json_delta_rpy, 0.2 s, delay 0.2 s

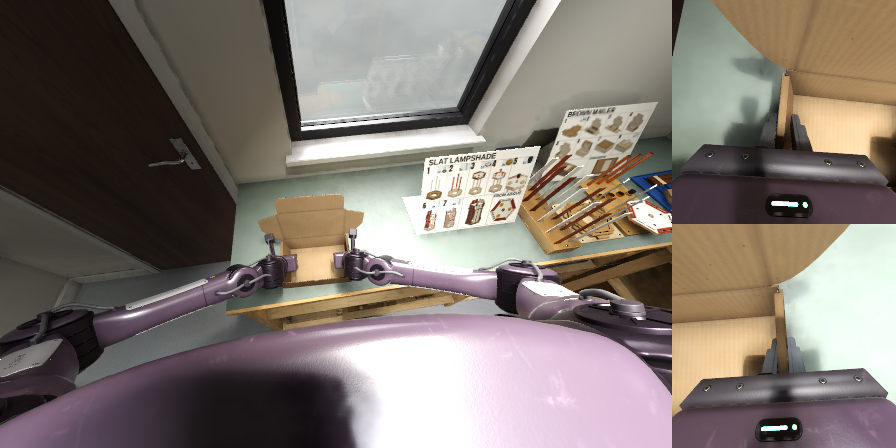R 453 -98 25, 54 -1 -84, -2 -100 -1, 9. L 458 127 49, 54 -2 -84, -2 -100 2, 19. Base. Head -8 58. Camera 123 -9 788, 52 -7 -85, -14 -99 0

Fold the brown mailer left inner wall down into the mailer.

{"right": {"grip": 0.00}, "left": {"grip": 0.09}, "base": {"forward": -0.3, "left": 0.0, "turn_left": 0.0}}
